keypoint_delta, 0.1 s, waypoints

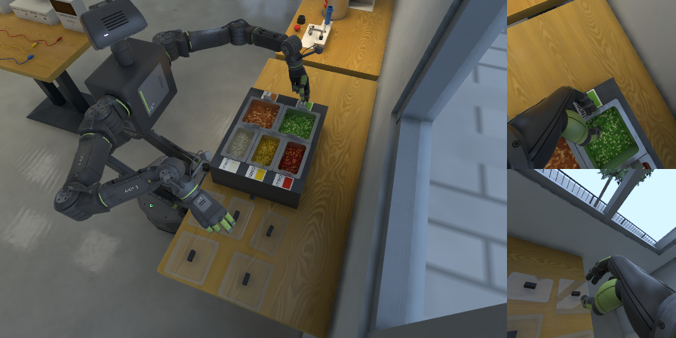R -93 814 335, 25 96 -8, 69 -24 -68, 30, tips 15 24 124, 24 69 125, 6 69 125, -10 40 66, -22 39 60. L 208 882 922, 8 67 -74, -37 -67 -64, 30, tips 15 -24 125, 23 -69 125, 6 -69 125, -10 -40 66, -21 -39 60. Base. Camera 1065, -1 84 54, 100 1 0

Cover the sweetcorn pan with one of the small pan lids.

R500500500503499496497501502t500500500i500500500m500500500r500501499l501499500 L500501501501501502498496496t500500499i500500499m500500500r500500500l500500499 B500500500
